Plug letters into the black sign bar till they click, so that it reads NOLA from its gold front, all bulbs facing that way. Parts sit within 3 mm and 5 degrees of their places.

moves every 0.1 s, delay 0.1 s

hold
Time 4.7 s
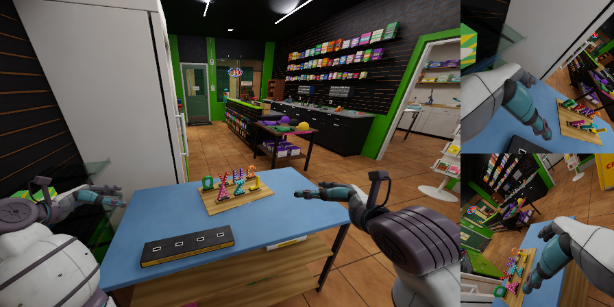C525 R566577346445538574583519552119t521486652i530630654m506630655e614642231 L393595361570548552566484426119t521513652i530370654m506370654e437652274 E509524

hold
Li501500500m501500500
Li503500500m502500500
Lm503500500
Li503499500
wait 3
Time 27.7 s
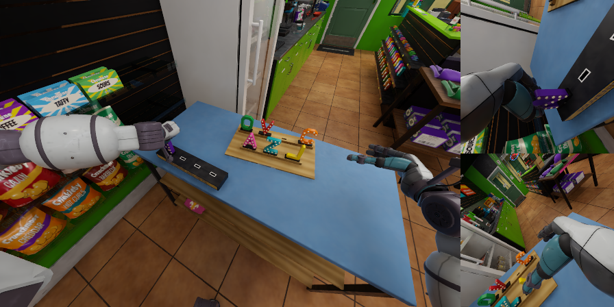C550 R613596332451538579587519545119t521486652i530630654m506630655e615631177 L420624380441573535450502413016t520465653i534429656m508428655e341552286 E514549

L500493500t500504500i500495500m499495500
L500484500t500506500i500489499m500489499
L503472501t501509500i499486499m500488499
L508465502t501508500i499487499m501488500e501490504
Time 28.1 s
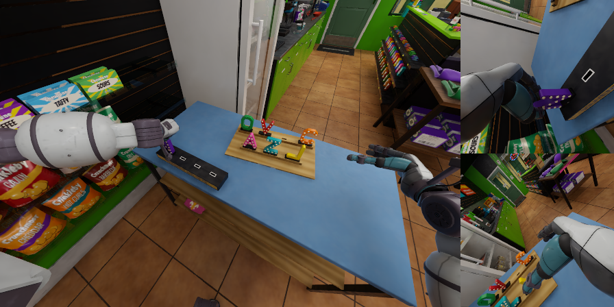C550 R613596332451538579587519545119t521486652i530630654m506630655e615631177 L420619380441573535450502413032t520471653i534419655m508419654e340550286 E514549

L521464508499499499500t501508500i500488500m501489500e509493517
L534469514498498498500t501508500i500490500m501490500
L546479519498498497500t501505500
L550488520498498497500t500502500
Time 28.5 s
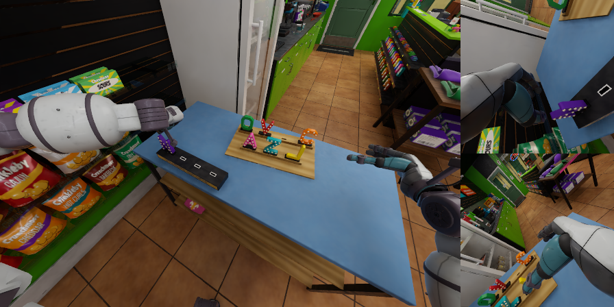C550 R613597332451538579587519545119t521486652i530630654m506630655e615631177 L432606384443575533452501413054t521480653i534406655m509406654e347550296 E514549

L551495520498498497500t500499500e538510544
L551498520498498497500t500498500e539508542
L551500520498498496500e541509539
L551502520498498496500e542510536
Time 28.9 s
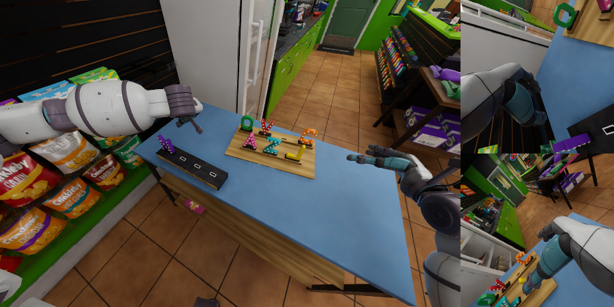C550 R613597332451538579587519545119t521486652i530630654m506630655e615631177 L455605393446579528455501411053t521479653i534405655m509406654e363554313 E514549

L551503520498498497500e543510534
L551503520499498497500e544510531
L551502520499498496500e544508528
L551502520499499496500e546507526
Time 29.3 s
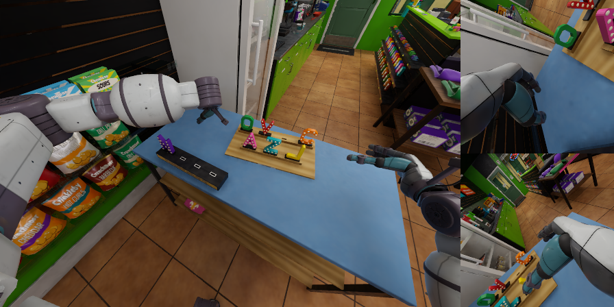C550 R613597332451538579587519545119t521486652i530630654m506630655e615631177 L474607400448582525457500409053t521479653i534405655m509406654e381558326 E514549

L550503519499499496500e547506524
L550503519499498496500e546507521
L550502520499498496500e547505519
L551503520499499496500e548506517
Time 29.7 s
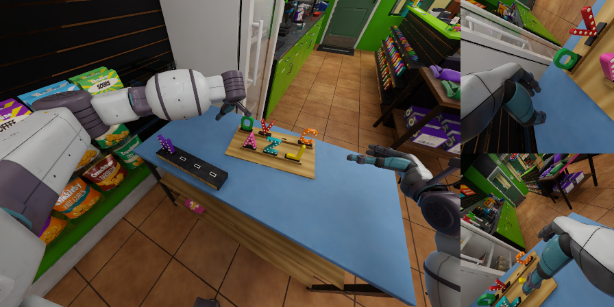C550 R613597332451538579587519545119t521486652i530630654m506630655e615631177 L497608409452585520460500408053t521479653i534405655m509406654e401560335 E514549

L551502520499499496500e549504515
L550503519499498496500e549504513
L548504519499498496500e547503510
L544506517499499496500e544504508
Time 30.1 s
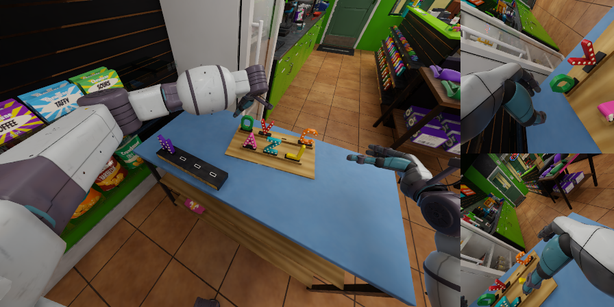C550 R613597332451538579587519545119t521486652i530630654m506630655e615631177 L517610416456588516463499407053t521479653i534405655m509406654e421562341 E514549

L536508515500499496500e535505504
L526511511500499496500e526507502
L515512507500499497500e514506500
L506511503500499498500
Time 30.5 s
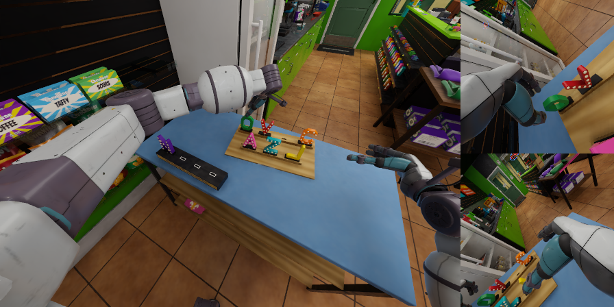C550 R613597332451538579587519545119t521486652i530630654m506630655e615631177 L527613420459590515465499406053t521479653i534405655m509405654e433563342 E514549

L501507501
L500502500500500499500
L500500500
hold
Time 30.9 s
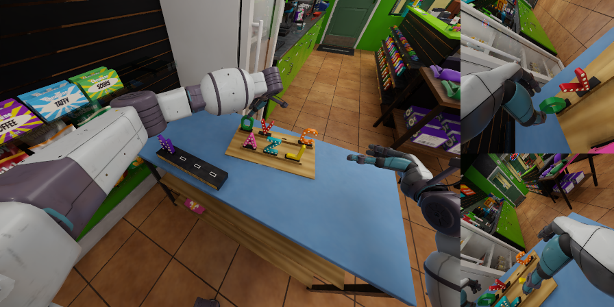C550 R613596332451538579587519545119t521486652i530630654m506630655e615631177 L527615420460591514465499406053t521479653i534405655m509405654e434564342 E514549

hold
L500505501t500497500i500503500m500503500
L501510502t500495500i500505500m500504500
L501513502501500499500m500504500
R500500500 L501511503t500496500i500505500m500504500
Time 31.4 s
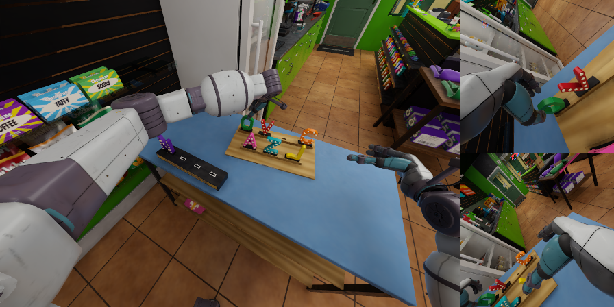C550 R613597332451538579587519545119t521486652i530630654m506630655e615631177 L527618421461591515465500406045t522475653i534409655m509409654e434566341 E514549

L500512502t500497500i500505500m500504500
L501512500t500497500i500505500m500504500
L500511499t500497500i500505500m500504500
L500508500t500497500i500505500m500504500
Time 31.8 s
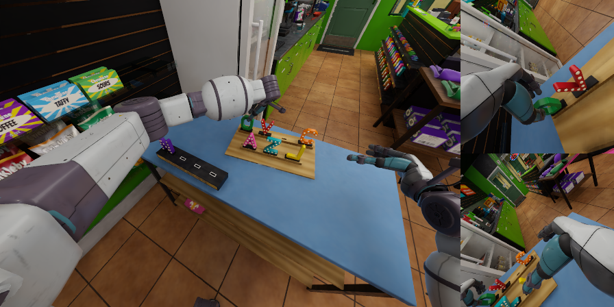C550 R613597332451538579587519545119t521486652i530630654m506630655e615631177 L528623421461591515465501406036t522471653i534416655m509414654e434568340 E514549

Lt500496500i500505500m500504500
Li500505500m500504500
Lt500496500i500505500m500504500
L500500500t499496500i500505500m500504500
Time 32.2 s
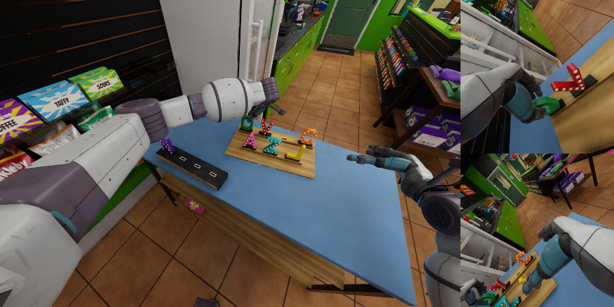C550 R613596332451538579587519545119t521486652i530630654m506630655e615631177 L528624421461591515465501406027t522468653i534421655m509419654e434569340 E514549

Lt499496500i500505500m500504500
Lt500496500i500505500m500504500
Lt500496500i500505500m500504500
Lt500496500i500505500m500504500
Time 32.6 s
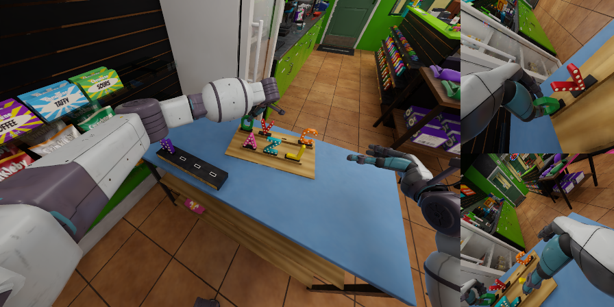C550 R613596332451538579587519545119t521486652i530630654m506630655e615631177 L528624421461591515465501406018t521464653i534427655m509424654e434569340 E514549

Lt500501500i500501500m500504500
Lm500504501
Li500499499m500504500
L500496500t501496499i500503499m500500499
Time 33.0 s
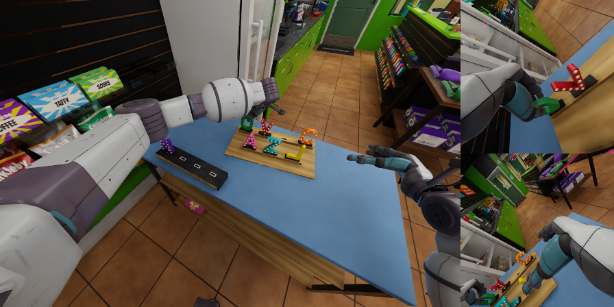C550 R613596332451538579587519545119t521486652i530630654m506630655e615631177 L528624421461591515465501406017t521465653i534428655m509428655e434569340 E514549

L500489500t501489498i499505499m500501498
L498482499500503500500t501485496i499508498m499503497
L495480496500507500500t501484496m499506497e484488502
L490482493500513500500t501486496i498508497
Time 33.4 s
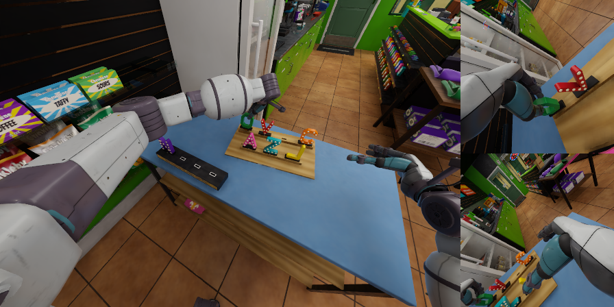C550 R613597332451538579587519545119t521486652i530630654m506630655e615631177 L527618420462591517461501408014t521462653i534429655m509427654e431566341 E514549

L484486490500517500500
L481490489499519500500m500506498
L480493488499520500500
L480495488499521500500
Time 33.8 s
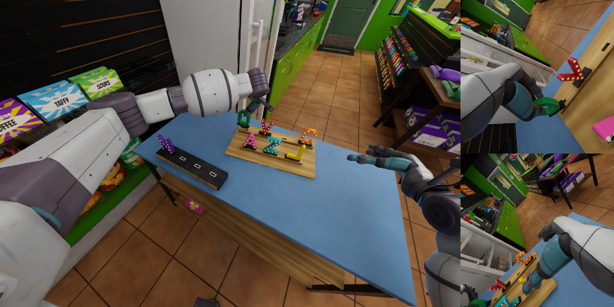C550 R613596332451538579587519545119t521486652i530630654m506630655e616631177 L521613417467590526439501421013t521462653i533429655m509427654e416564339 E514549

L480497487499521499500e457494488
L479497487499520499500e458492487
L479498487499520499500e461493487
L479500487499520499500e462495486
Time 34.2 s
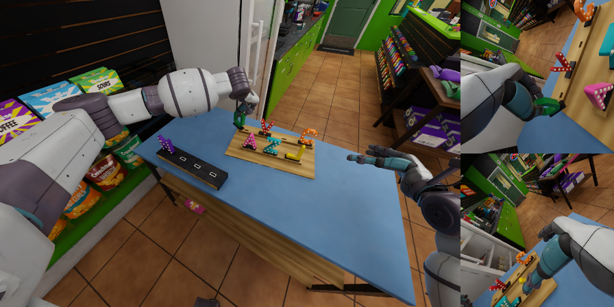C550 R613597332451538579587519545119t521486652i530630654m506630655e615631177 L513612412475591535419501441013t521462653i533429655m509427654e399562334 E514549

L479499488499521499500e463493485
L479498488499521500500
L478498488499520500500
L479499488499520499500
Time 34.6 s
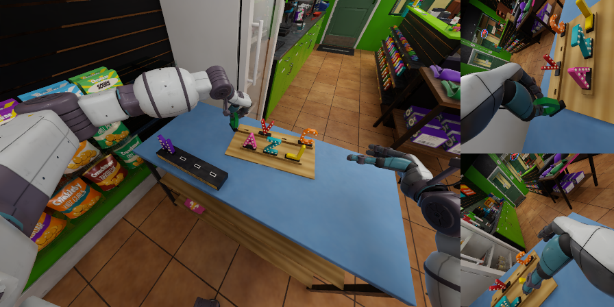C550 R613597332451538579587519545119t521486652i530630654m506630655e615631177 L505611407486591540406500466013t521462653i533429655m509427654e386559328 E514549

L479498489499520499500
L479499489499521499500
L479498488499521500500
L479499488499521500500
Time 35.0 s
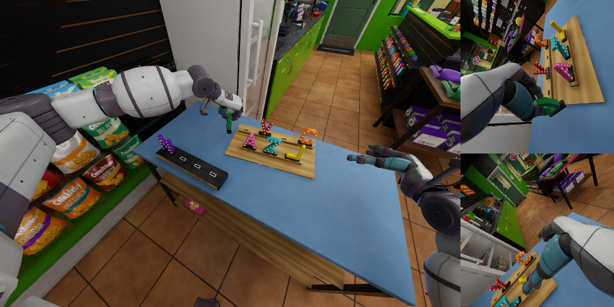C550 R613597332451538579587519545119t521486652i530630654m506630655e615631177 L497610402498591542400501494013t521462653i533429655m509427654e376557323 E514549

L479498489499520500500
L479499489499520499500
L479498489499520500500e487499490
L479499489499521500500e490500492
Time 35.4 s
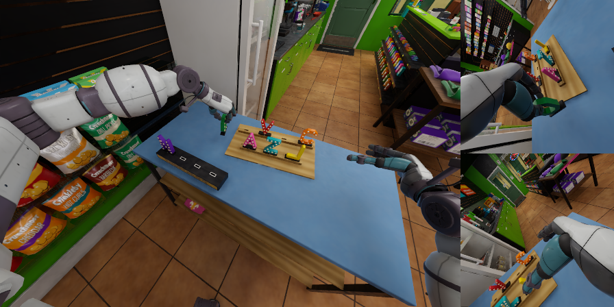C550 R613597332451538579587519545119t521486652i530630654m506630655e615631177 L489610398510591541402501522013t521462653i533429655m509427654e369557318 E514549

L479498490499521500500e493501494
L479499489498521500500
L479499489499520500500
L479499490499520500500
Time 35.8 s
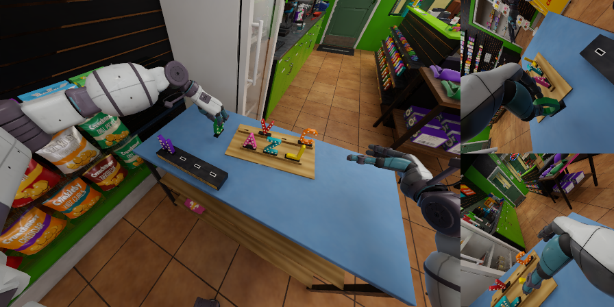C550 R613597332451538579587519545119t521486652i530630654m506630655e615631177 L481609393522591536413501549013t521462653i533429655m509427654e366557315 E514549

L480499490499521500500
L480498490499521501500
L480499489499521501500t503487497i499508497e501497502
L480498490499520501500
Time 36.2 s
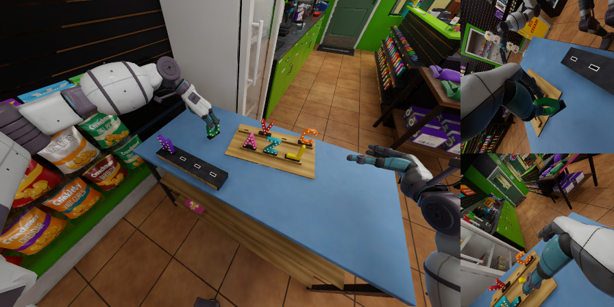C550 R613597332451538579587519545119t521486652i530630654m506630655e615631177 L474608388531591529430501572013t521462653i533429655m509427654e366558314 E514549

L480498490499520501500
L481498490499520500500
L481499490499521500500
L481499490499521501500
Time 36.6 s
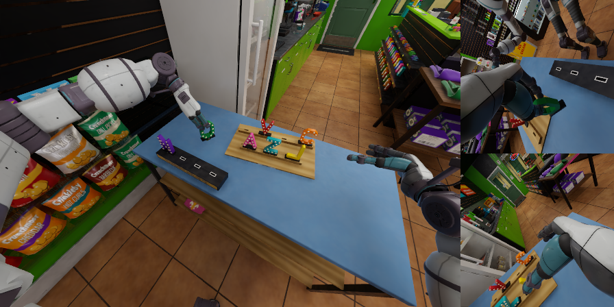C550 R613596332451538579587519545119t521486652i530630654m506630655e615631177 L466607384538590519453502588013t521462653i534429654m509428654e366558315 E514549

L481499490499521501500
L480499490499520501500e504495504
L480499489500520501500
L480498490500521501500
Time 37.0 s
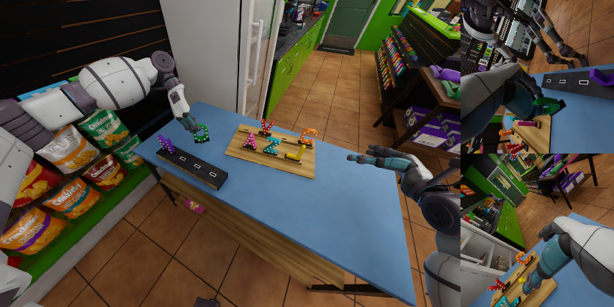C550 R613597332451538579587519545119t521486652i530630654m506630655e615631177 L458607379542591507479502598013t521462653i534429654m509428654e367557316 E514549

L481499490499521501500
L481498491499521501500
L482499490500521501500
L482499489500521501500e502495503
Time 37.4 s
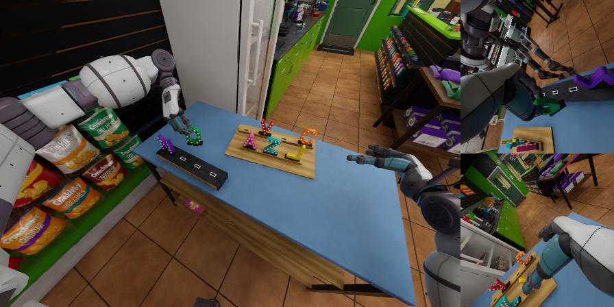C550 R613597332451538579587519545119t521486652i530630654m506630655e615631177 L450606375542591495508501600013t521462653i534429654m509428654e368556317 E514549

L482500489500520501500e501493503
L481500490499520501500e499482503
L481502490499521501500e499471504
L482504490500519501500e498468503
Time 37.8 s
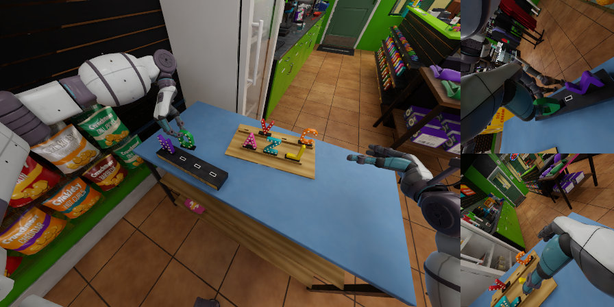C550 R613596332451538579587519545119t521486652i530630654m506630655e615631177 L443606370539591483536502593013t521462653i534429654m509428654e368549318 E514549

L483507490500516501500e497476500
L486510492500511501500e497487499
L492511496500506501500e499496500
L497509498500503501500
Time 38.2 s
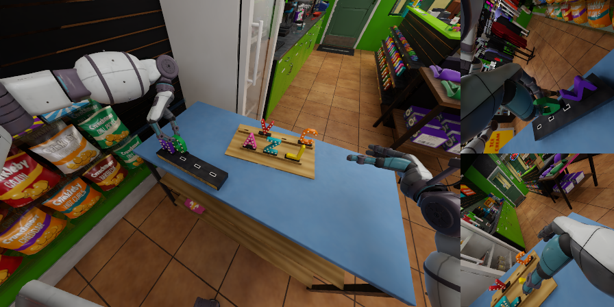C550 R613596332451538579587519545119t521486652i530630654m506630655e615631177 L437610367535591477551502586013t521462653i534429654m509428654e366543318 E514549

hold
L500500500
hold
hold
hold
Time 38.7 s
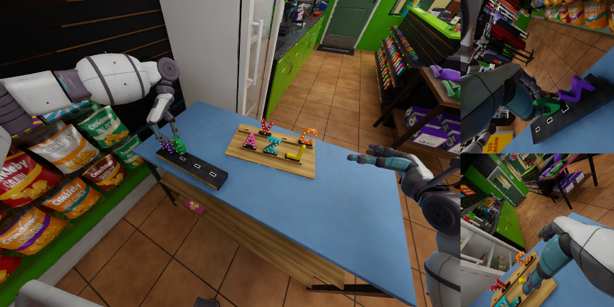C550 R613596332451538579587519545119t521486652i530630654m506630655e615631177 L437611366534591477552502585013t521462653i534429654m509428654e367543318 E514549

hold
L498508501500497499500
L497515501500496499500
L496517501
L499513501500499500500
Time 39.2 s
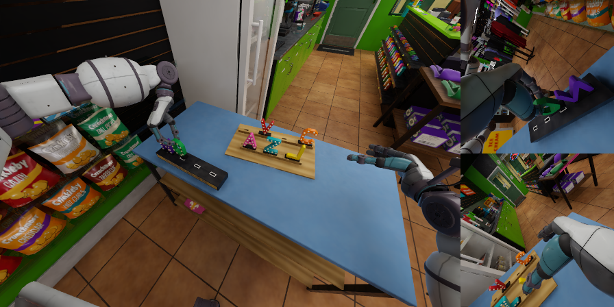C550 R613596332451538579587519545119t521486652i530630654m506630655e616631177 L436615367536591478549502587013t521462653i534429654m509428654e366545317 E514549

L500510500
L501508499
L500505500
hold
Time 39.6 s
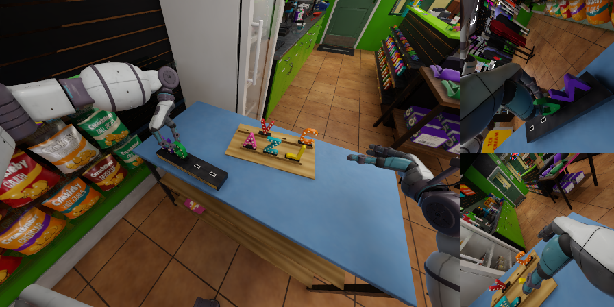C550 R613596332451538579587519545119t521486652i530630654m506630655e615631177 L436619367536591478549502587013t521462653i534429654m509428654e366547317 E514549

hold
hold
hold
L500503500t503478493i497513495m499509496
L500507500t504467488i496518493m499514493
